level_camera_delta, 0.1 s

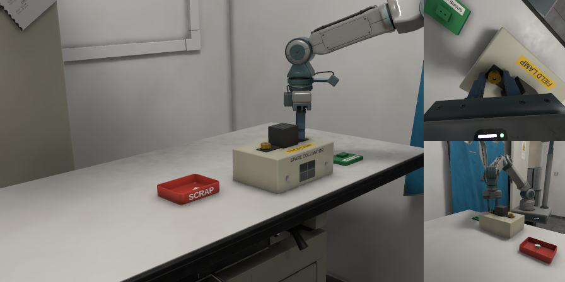R 232 319 1343, 0 100 1, -9 1 -100, 35. Camera 431, -1 24 97, 100 4 0

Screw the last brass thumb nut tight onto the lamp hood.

R500500500500438499500
